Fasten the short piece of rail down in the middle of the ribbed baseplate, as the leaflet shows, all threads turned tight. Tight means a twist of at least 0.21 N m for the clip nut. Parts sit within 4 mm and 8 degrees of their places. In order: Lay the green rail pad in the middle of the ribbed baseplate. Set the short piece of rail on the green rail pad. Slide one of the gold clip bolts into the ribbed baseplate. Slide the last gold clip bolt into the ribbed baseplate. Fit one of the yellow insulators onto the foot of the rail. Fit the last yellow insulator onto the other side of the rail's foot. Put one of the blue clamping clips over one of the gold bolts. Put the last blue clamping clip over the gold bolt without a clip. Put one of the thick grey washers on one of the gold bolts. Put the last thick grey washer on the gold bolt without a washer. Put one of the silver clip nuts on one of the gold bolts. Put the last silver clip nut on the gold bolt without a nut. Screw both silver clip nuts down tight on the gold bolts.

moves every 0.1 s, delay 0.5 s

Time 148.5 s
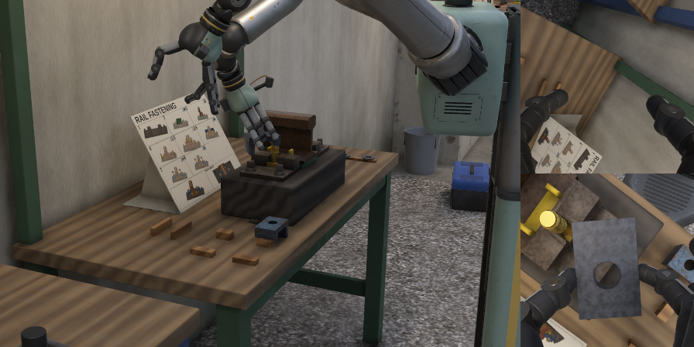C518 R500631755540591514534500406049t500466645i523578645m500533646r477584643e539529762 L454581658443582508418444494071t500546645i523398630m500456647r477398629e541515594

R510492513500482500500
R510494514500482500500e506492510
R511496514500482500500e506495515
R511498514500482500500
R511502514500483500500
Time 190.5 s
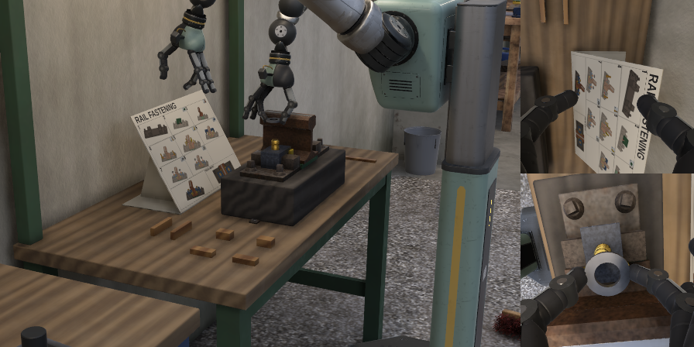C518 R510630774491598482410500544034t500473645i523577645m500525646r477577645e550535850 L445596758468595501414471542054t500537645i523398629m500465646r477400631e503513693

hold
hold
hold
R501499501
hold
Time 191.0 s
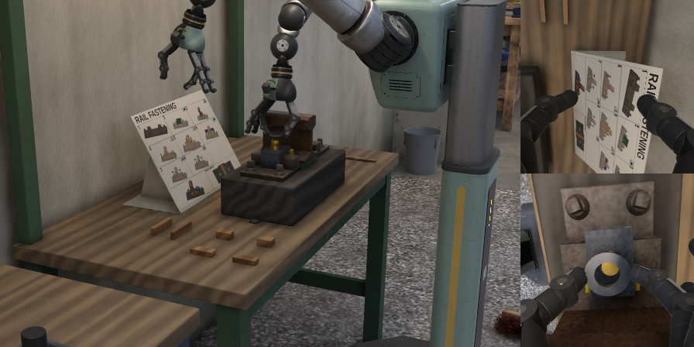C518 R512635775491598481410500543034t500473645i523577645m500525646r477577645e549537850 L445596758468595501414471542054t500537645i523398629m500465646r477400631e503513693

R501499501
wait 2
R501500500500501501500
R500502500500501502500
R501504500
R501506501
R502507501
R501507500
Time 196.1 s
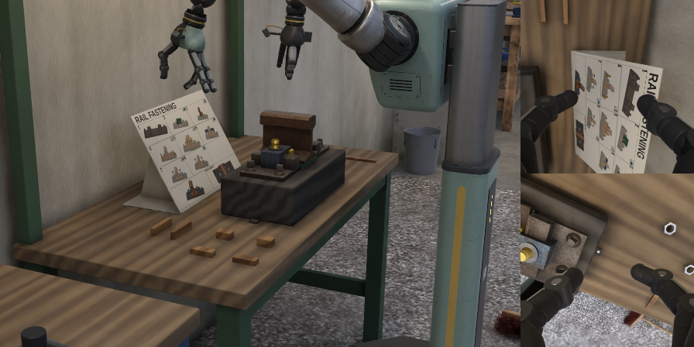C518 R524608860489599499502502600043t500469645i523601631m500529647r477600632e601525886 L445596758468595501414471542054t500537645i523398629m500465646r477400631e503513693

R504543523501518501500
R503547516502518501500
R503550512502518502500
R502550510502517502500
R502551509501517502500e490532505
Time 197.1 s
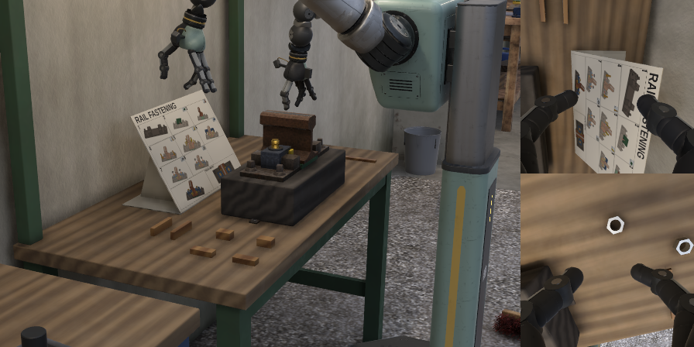C518 R529646891491599510565498576043t500469645i523601631m500529647r477600632e602548895 L445596758468595501414471542054t500537645i523398629m500465646r477400631e503513693

R500512500e498511500
R501502500
hold
hold
hold
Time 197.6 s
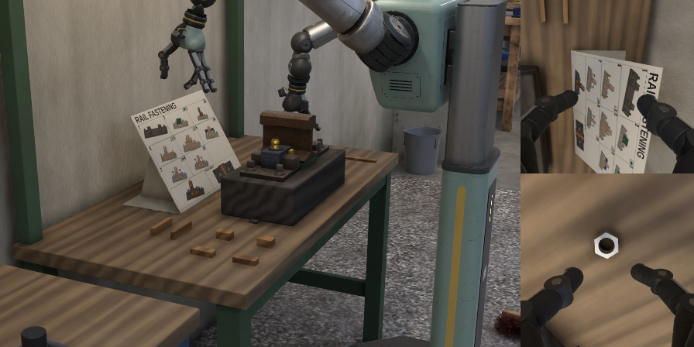C518 R528671896490599514581500558043t500469645i523601631m500529647r477600632e598561895 L445596758468595501414471542054t500537645i523398629m500465646r477400631e503513693

hold
R500499498
R500499497
hold
hold
hold
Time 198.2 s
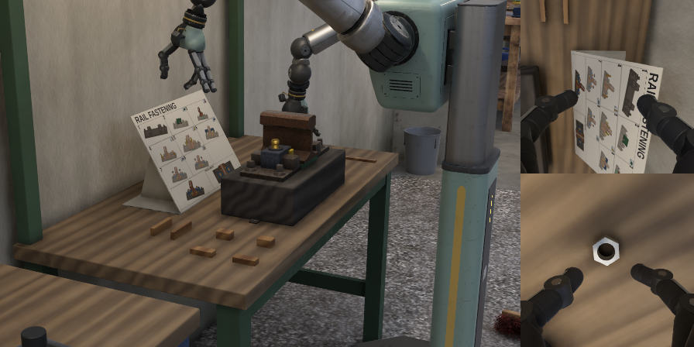C518 R528672896490598514581500558043t500469645i523601631m500529647r477600632e598562895 L445596758468595501414471542054t500537645i523398629m500465646r477400631e503513693

R500507500500501500500
R499515501
R499519502
R499519502
R499519502
R499516501t500502500i500502498m500498500
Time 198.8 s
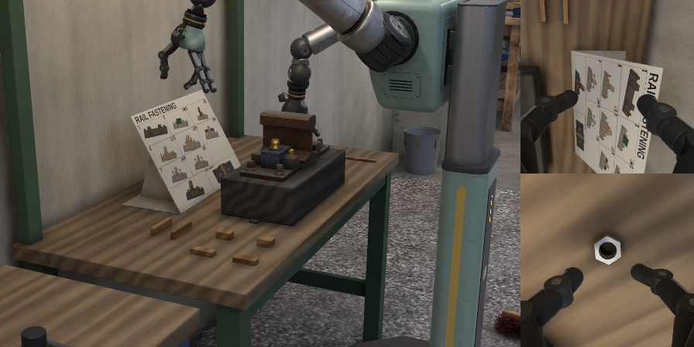C518 R528674896490599514582500557043t500469645i523601631m500529647r477600632e598563895 L445596758468595501414470542054t500537645i523398629m500465646r477400631e503513693

R500511500t500505500m500495500
R499506500
Rt500505500m500495500
Rt500505500m500495500
Rt500505500m500495500
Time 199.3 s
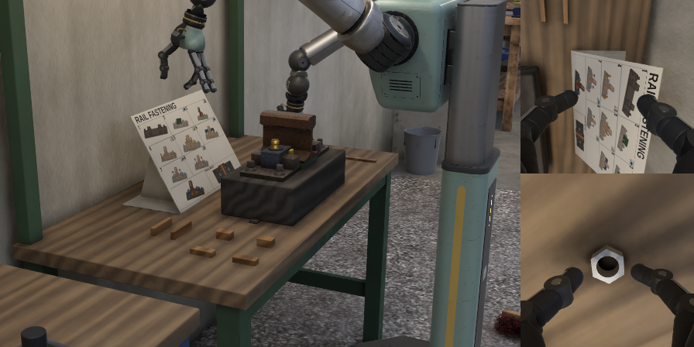C518 R527684897491599514582500557043t500469645i523601631m500529647r477600632e594569894 L445596758468595501414471542054t500537645i523398629m500465646r477400631e503513693

Rt500501500m500498500
Rt500508498i500501499m500487496r500501499
R501498499t500515494i500498502m500476490r500498501
R501491499t500519492i500494504m500472487r500495504
R501481498t500518493i500493505m500475489r500494504
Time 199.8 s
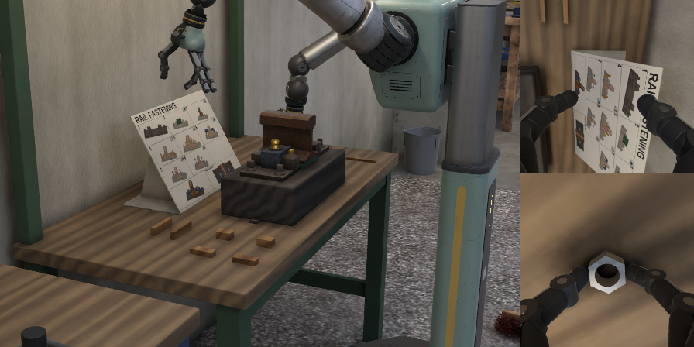C518 R527686897490598514582500557030t500475645i523600631m500523647r477600632e593570893 L445596758468595501414471542054t500537645i523398629m500465646r477400631e503513693

R501470493500497500500i500493505m500474489r500496503
R501463487500493500500t500517494i500493504r500497502
R503462479500488500500i500493504
R503464471500483500500i500493504
R503470467500482500500i500493504e503484500
R502475467500482500500i500493504m500475489r500502499e500486499
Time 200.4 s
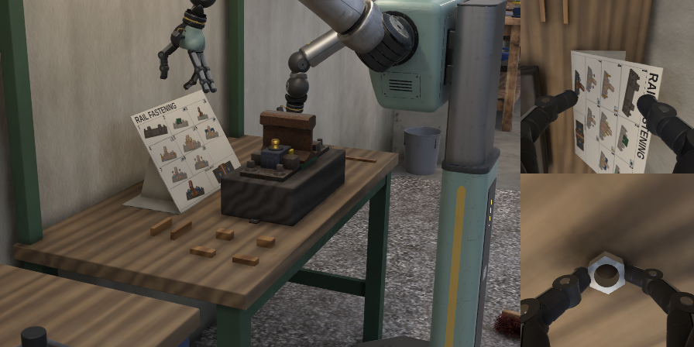C518 R527680897490598514582500558026t500477644i523594636m500521646r477591639e596566894 L445596758468595501414471542054t500537645i523398629m500465646r477400631e503513693

R502478468500482500500i500493504e498486498
R503480469500482500500e498488498
R503480468500482500500e497491498
R503481469500482499500e497492499
R503481470500481499500e494491497
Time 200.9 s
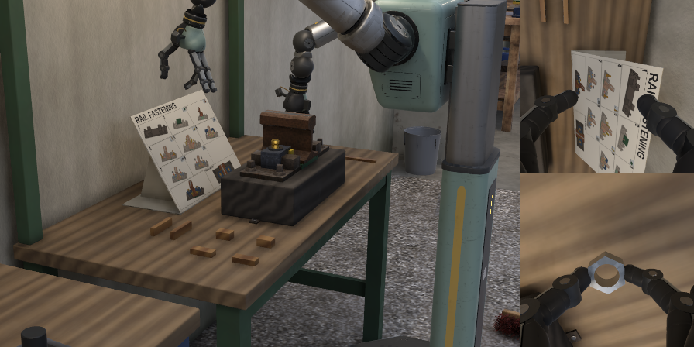C518 R528662883486598511563500578026t500477644i523584642m500521646r477587642e600557895 L445596758468595501414471542054t500537645i523398629m500465646r477400631e503513693

R503482470499482500500e494489496
R502481470499482500500e493491496
R503482471500482500500e491491495
R503482471500482500500
R503481470500482500500
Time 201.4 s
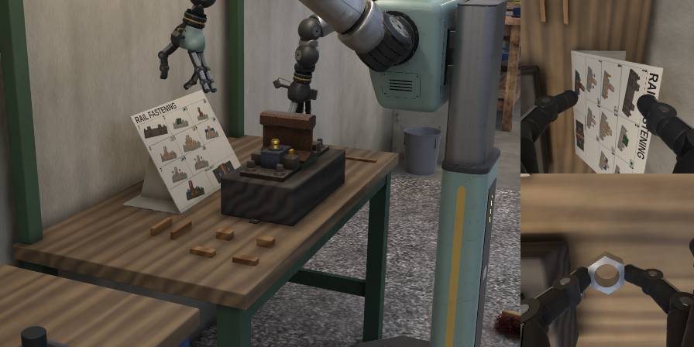C518 R529651864483598506529499596026t500477644i523578645m500521646r477589640e599551894 L445596758468595501414471542054t500537645i523398629m500465646r477400631e503513693

R502481470500482500500
R503481469499482500500
R503480468499482500500
R503480467500482500500
R503481464500482500500
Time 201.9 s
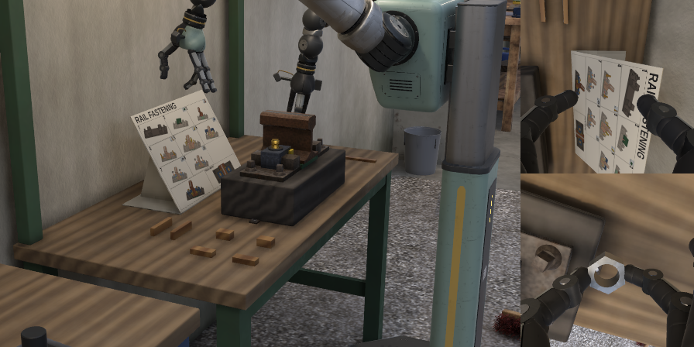C518 R530641848482598500495499600026t500477644i523578645m500521646r477589640e596545892 L445596758468595501414471542054t500537645i523398629m500465646r477400631e503513693

R502482462500482500500e480483485
R501488460500483499500
R500496461500485500500
R499508472499491500500
R498514485
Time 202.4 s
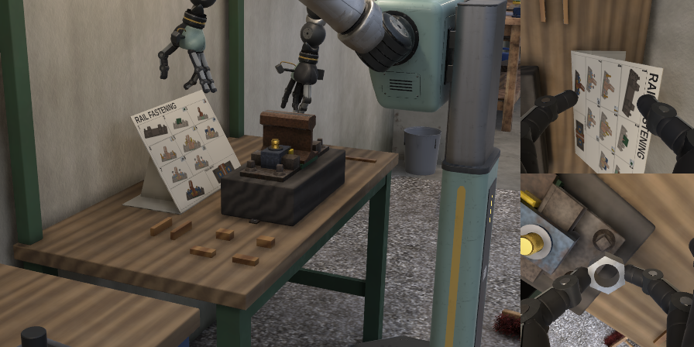C518 R531632832483598494465500594026t500477644i523578645m500521646r477589640e589539887 L445596758468595501414471542054t500537645i523398629m500465646r477400631e503513693

R500511494
R501503499
hold
hold
hold
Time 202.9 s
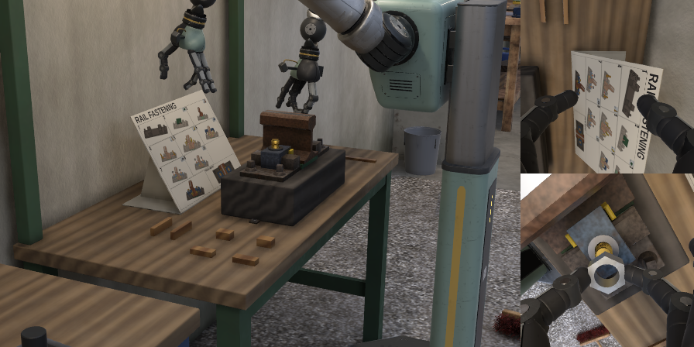C518 R530630814486599490443500582026t500477644i523578645m500521646r477589640e577536880 L445596758468595501414471542054t500537645i523398629m500465646r477400631e503513693

hold
hold
R501500501
hold
R501499500
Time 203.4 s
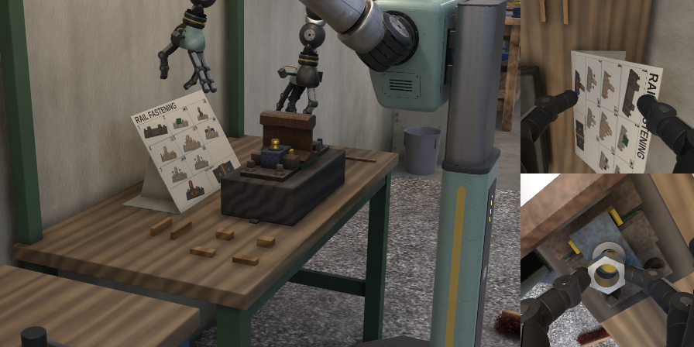C518 R530632813486598490443500582026t500477644i523578645m500521646r477589640e576537880 L445596758468595501414470542054t500537645i523398629m500465646r477400631e503513693

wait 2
R502501500501500501500
R502502501501501502500
R502505501
R501507500
R501509500
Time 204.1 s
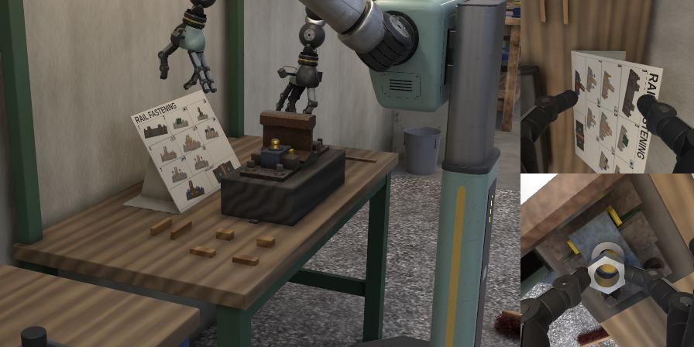C518 R530632814486598490443500582026t500477644i523578645m500521646r477589640e576537880 L445596758468595501414471542054t500537645i523398629m500465646r477400631e503513693

R501510500
R501510500
R501508499
R502504499
hold
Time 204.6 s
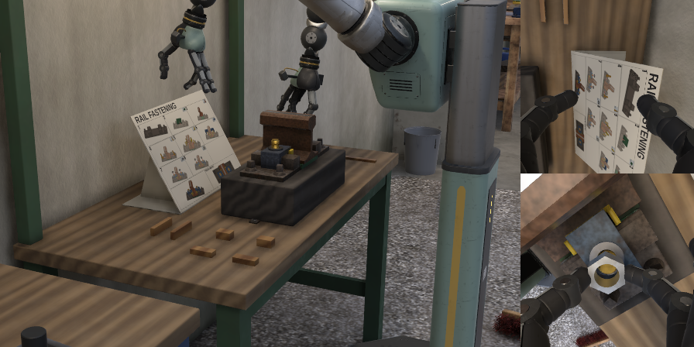C518 R530635814484598491444499583026t500477644i523578645m500521646r477589640e575539880 L445596758468595501414471542054t500537645i523398629m500465646r477400631e503513693

hold
hold
Rt500508498m500486496
R502500500499501500500t500499500m500499500
Rm500501500
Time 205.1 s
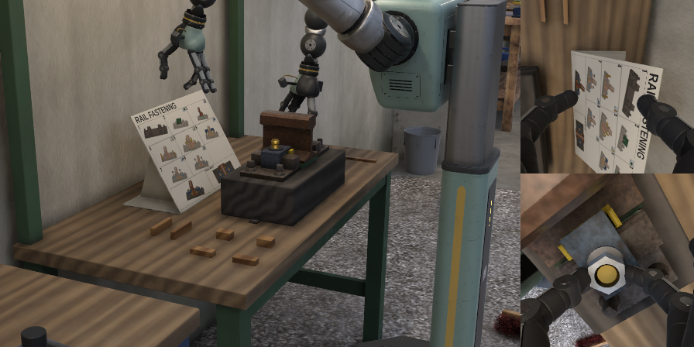C518 R530639814484598491444498583026t500477644i523578645m500521646r477589640e574542880 L445596758468595501414471542054t500537645i523398629m500465646r477400631e503513693

Rt500499500
Rt500499500
Rt500499500m500500499
Rt500495500i500502499m500504500r500501499
R501497500t500493500i500513493m500507500r500507495
R502488501i500514492m500507500r500511492
R504479506i500514492m500504500r500511491e512486502
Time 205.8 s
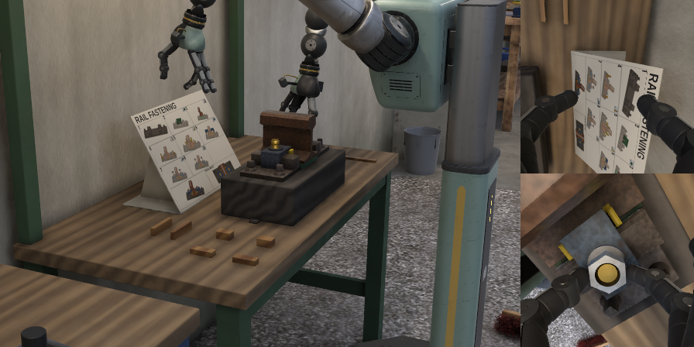C518 R530640814484598490445499583031t500475644i523578645m500524646r477589640e575542881 L445596758468595501414471542054t500537645i523398629m500465646r477400631e503513693

R509480520501503500500i500511492r500506495e524487510
R514487535501508499500i500510492r500504497e536496520
R516498543500513498500i500508493r500506494e539507522
R515507546500516498500i500506495r500504496e537512520
R514512544500518498500r500503497e534514517
R513513540500518498500e530514513
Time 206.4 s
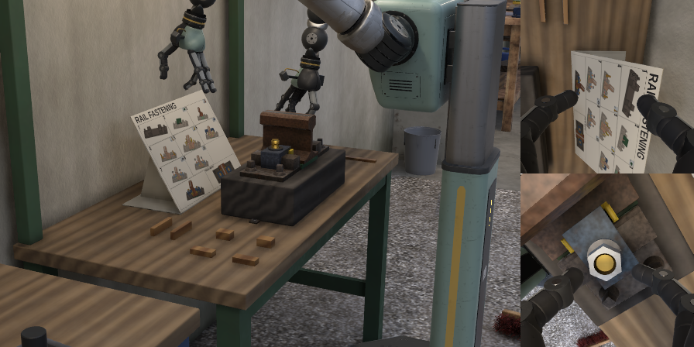C518 R532633818483598491446499584044t500469644i523594636m500530646r477597634e581537883 L445596758468595501414471542054t500537645i523398629m500465646r477400631e503513693

R513513538501518498500e527514511
R512512536501518498500e524513509
R512512535500518499500e525511507
R512512535501518499500e523511506 L501500499
R512511534501518499500
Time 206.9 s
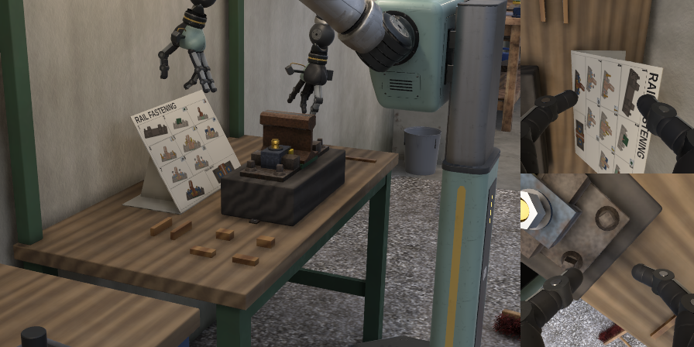C518 R540637842485599495473501596044t500468644i523603629m500530646r477602629e601543893 L445596758468595501414471542054t500537645i523398629m500465646r477400631e503513693

R511511533501517499500
R511511533501518499500
R511511533501518500500
R511511534501518500500
R511510534501518500500
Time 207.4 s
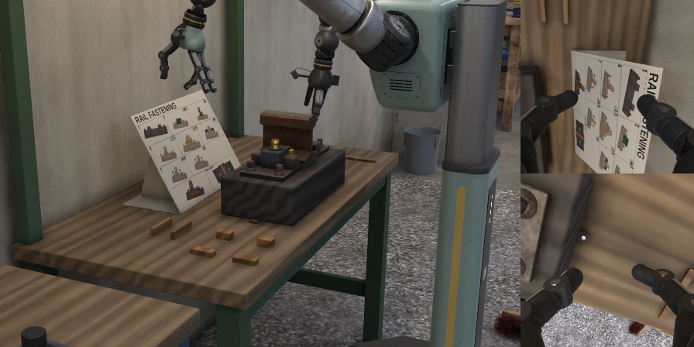C518 R546644862487599500508501600044t500468644i523603629m500530646r477602629e616550897 L445596758468595501414471542054t500537645i523398629m500465646r477400631e503513693

R511511534501518500500
R511512534501518500500
R511511535502518501500e510503499
R512512536502518501500
R512514538501518501500
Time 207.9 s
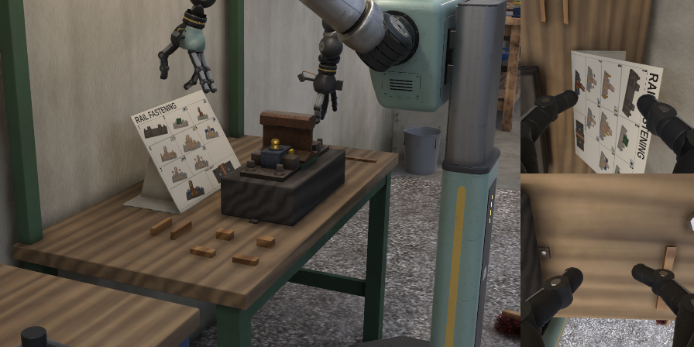C518 R552650881489599505541500591044t500468644i523603629m500530646r477602629e627556898 L445596758468595501414471542054t500537645i523398629m500465646r477400631e503513693

R512516537501517501500e507511500
R510521536502517501500
R508525532502515501500
R504524521501511502500e495510501 Le498501502
R501521509501507501500
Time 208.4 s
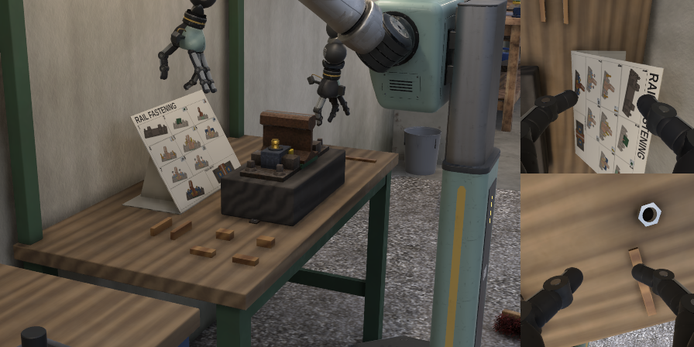C518 R559658902490599510569499572044t500468644i523603629m500530646r477602629e634560898 L445596758468595501414471542054t500537645i523398629m500465646r477400631e503513693

R501513502
R500503499501501501500
hold
hold
R500498499
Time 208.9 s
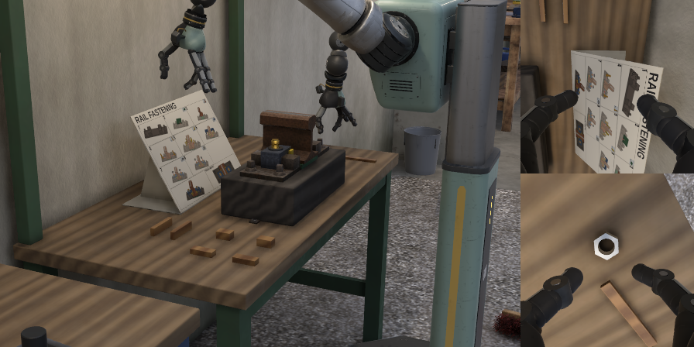C518 R562672916492599514585499553044t500468644i523603629m500530646r477602629e633565898 L445596758468595501414471542054t500537645i523398629m500465646r477400631e503513693

hold
hold
R500497498
hold
hold
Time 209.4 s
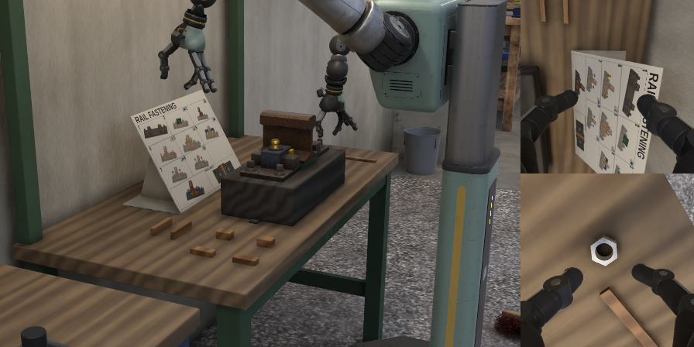C518 R562672916491599515585500552044t500468644i523603629m500530646r477602629e633566898 L445596758468595501414470542054t500537645i523398629m500465646r477400631e503513693

R500499499
hold
R500503499
R499511498
R498517499500499500500
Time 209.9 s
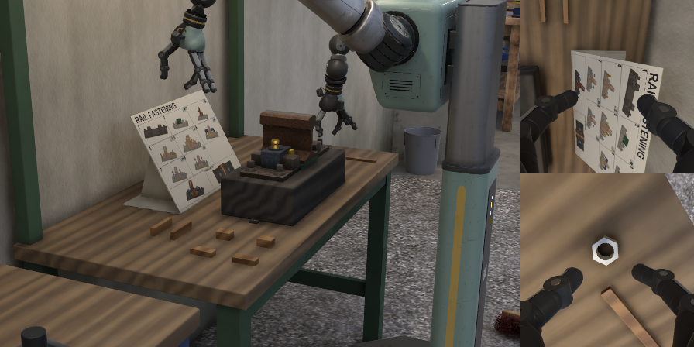C518 R562671916491599515585500552044t500468644i523603629m500530646r477602629e633566898 L445596758468595501414471542054t500537645i523398629m500465646r477400631e503513693

R497519500
R498519500
R499518501
R500514501t500503500m500497500
R500509500t500506500m500494500
R499504500t500509500m500490500
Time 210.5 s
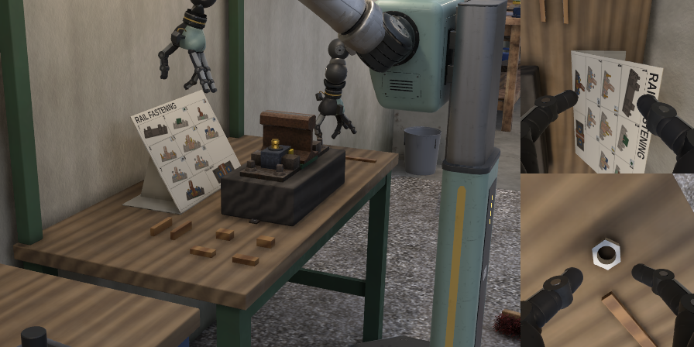C518 R561677916491599514585500553044t500468644i523603629m500530646r477602629e629567898 L445596758468595501414471542054t500537645i523398629m500465646r477400631e503513693

R500501499t500502500m500496499
Rt500509498i500497502m500486496r500496503
Rt500517495i500494505m500476491r500494505
Rt500521492i500494505m500470487r500494505
Ri500494505m500473488r500494505
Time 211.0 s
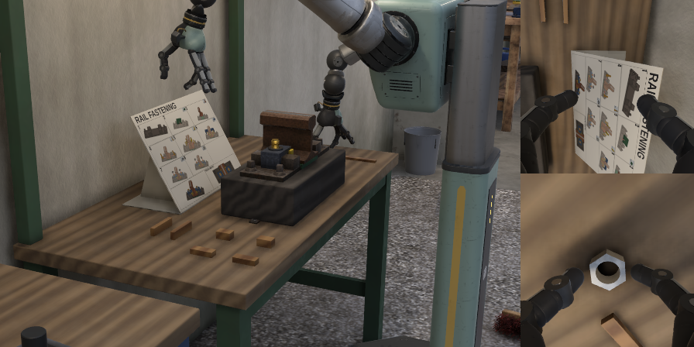C518 R560685918491599514585500553038t500471644i523603629m500527646r477602629e626570898 L445596758468595501414471542054t500537645i523398629m500465646r477400631e503513693

R501495499t500520492i500494505m500472488r500494505
R501488499i500493505r500493505
R500479498500499500500t500520493i500493505r500493504
R500469498500498500500i500494504r500493504
R499459496500496500500i500494503r500493504
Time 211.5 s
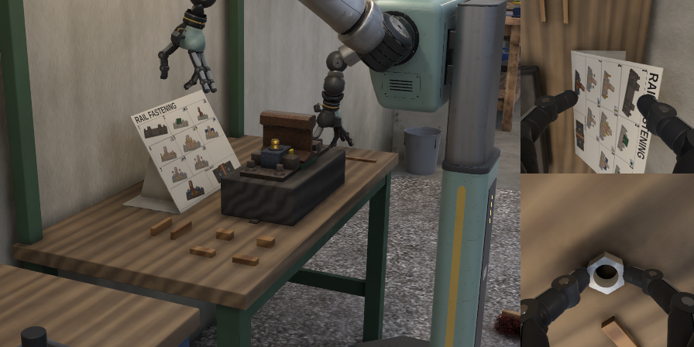C518 R560686917491599515585500553026t500476644i523597634m500520645r477597634e626570898 L445596758468595501414471542054t500537645i523398629m500465646r477400631e503513693

R498451494500492500500m500471487r500493504
R497447492500488499500i500496502r500493504
R497446490500487499500i500495503r500494503
R496446489500486500500i500494503
R496446488500486500500e505488499
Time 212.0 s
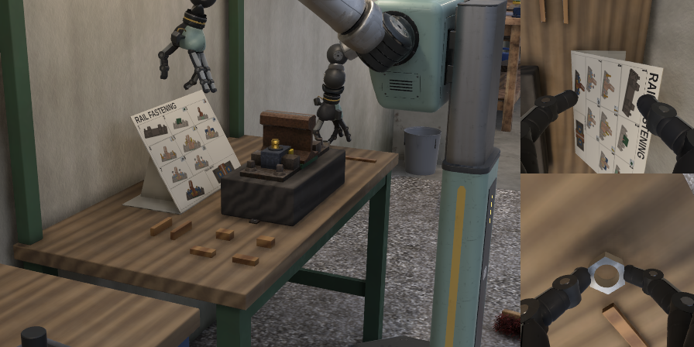C518 R560675917491599514584500555026t500477644i523588640m500521645r477587640e632566898 L445596758468595500414471542054t500537645i523398629m500465646r477400631e503513693

R497451488500487499500e499486499
R498462490500489499500
R497468492500490500500e497488499
R497470491500491500500e497481499
R496467488500490500500e495472497
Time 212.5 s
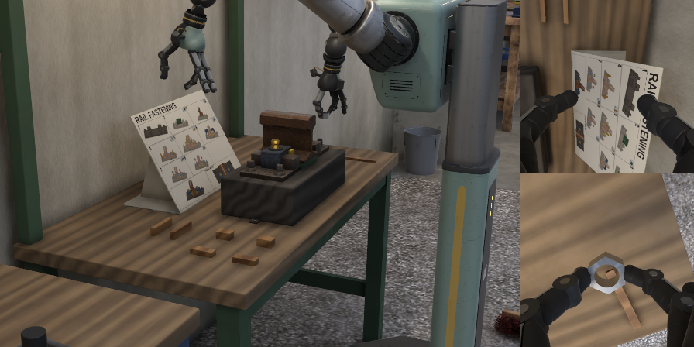C518 R558647912487599512569500573026t500477644i523580644m500520645r477579645e638561897 L445596758468595501414471542054t500537645i523398629m500465646r477400631e503513693

R495464484500488499500e494468496
R493461478500487500500e493470495
R490464469500485500500e491471495
R488470460500483500500e488474495
R485479453499483500500e482476495
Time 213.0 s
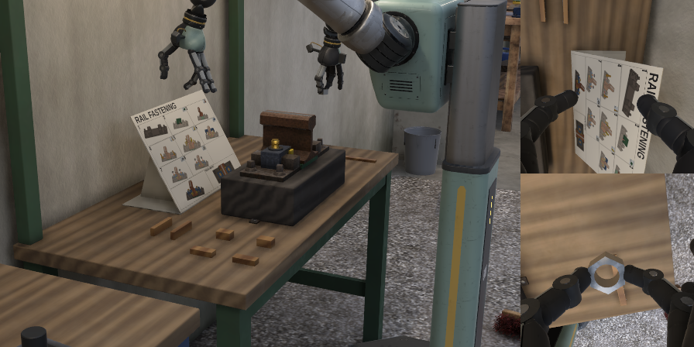C518 R556627907485599509553500585026t500477644i523579645m500520645r477579645e638552896 L445596758468595500414471542054t500537645i523398629m500465646r477400631e503513693

R484488450499483500500e479478495
R483495449499483500500
R483498447499482500500
R483499449499482500500
R483499448499482500500e468481491
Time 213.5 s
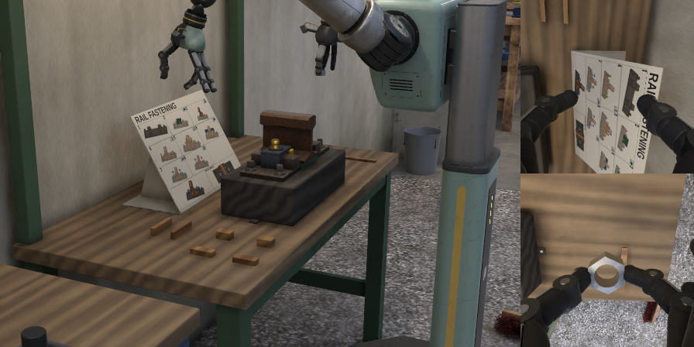C518 R550609888483599504524500597026t500477644i523579645m500520645r477578645e634538893 L445596758468595500414471542054t500537645i523398629m500465646r477400631e503513693

R483499448499482500500e467481489
R483499448499482501500e465482486
R483499448499482501500
R484499450499483501500
R483499449499483500500
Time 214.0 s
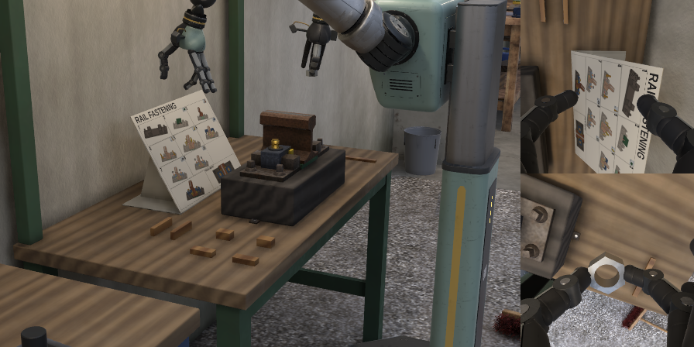C518 R541608864484599499494500600026t500477644i523579645m500521645r477578645e619527890 L445596758468595500414471542054t500537645i523398629m500465646r477400631e503513693

R483499449499483500500
R483499449500483501500e460488475
R483499449500483501500e462489472
R484499449499484500500e463493471
R484500449499484500500e463496470
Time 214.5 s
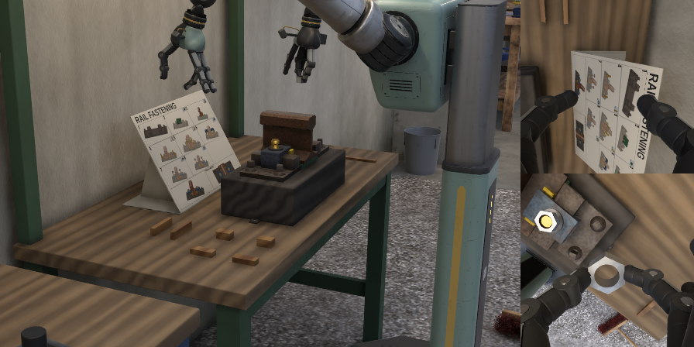C518 R531608836485599493462500592026t500477644i523579645m500521645r477578645e599518881 L445596758468595501414471542054t500537645i523398629m500465646r477400631e503513693

R483501451499485501500e464497468
R484505451499486501500
R484509451499486500500
R485516454499486500500
R487525458499487501500
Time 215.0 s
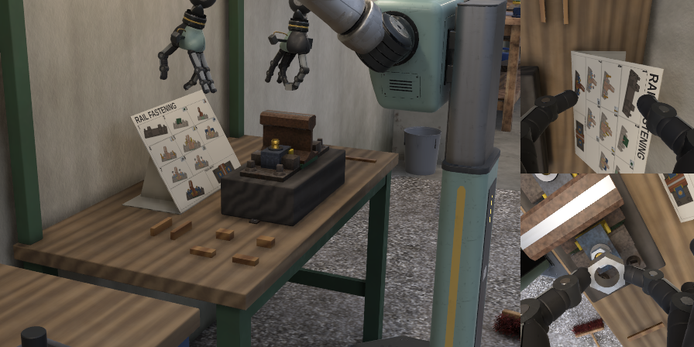C518 R521608808488599489435501576026t500477644i523579645m500521645r477578645e578513865 L445596758468595501414471542054t500537645i523398629m500465646r477400631e503513693

R491532468500488501500
R496536481500490501500
R500534493499494501500
R503525502499497500500
R504515505
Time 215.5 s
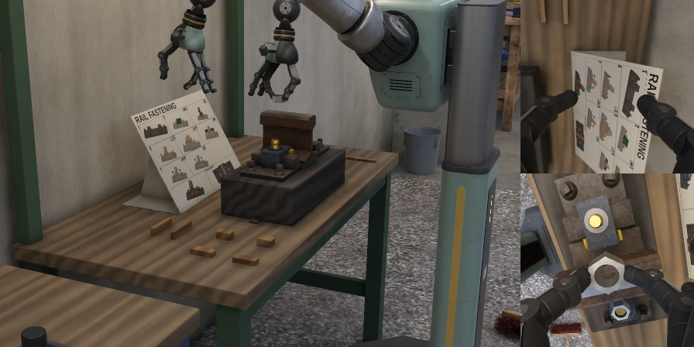C518 R511614781492599485416501555026t500477644i523579645m500521645r477578645e559516846 L445596758468595501414471542054t500537645i523398629m500465646r477400631e503513693

R503505504
hold
R502499500
hold
hold
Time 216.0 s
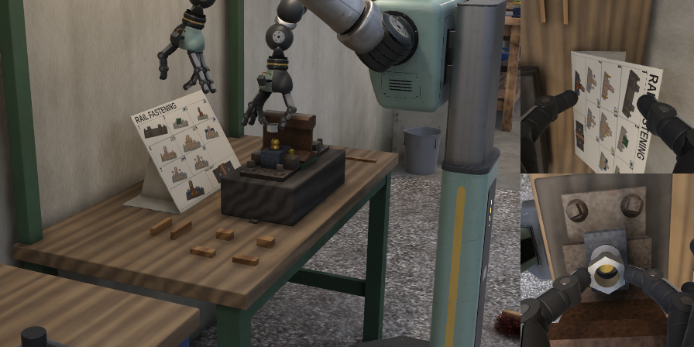C518 R510631774494599484410501543026t500477644i523579645m500521645r477578645e551525842 L445596758468595501414471542054t500537645i523398629m500465646r477400631e503513693

hold
R503500502
hold
hold
R502499500500500501500
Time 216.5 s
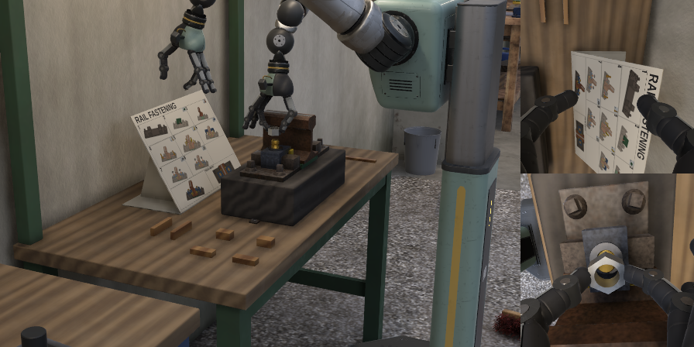C518 R510632775493598484410501544026t500477644i523579645m500521645r477578645e551525842 L445596758468595501414471542054t500537645i523398629m500465646r477400631e503513693

R502500500500500502500
R503502499500500503500
R503505499
R503508500
R502509500
R501509500
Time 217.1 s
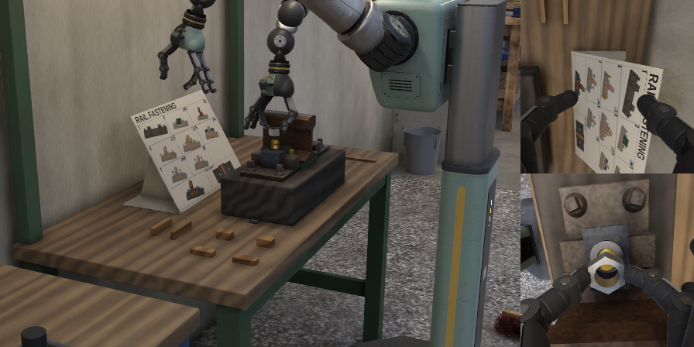C518 R510632775493598484410500544026t500477644i523579645m500521645r477578645e551525843 L445596758468595501414471542054t500537645i523398629m500465646r477400631e503513693

R501509501
R502509501
hold
hold
hold
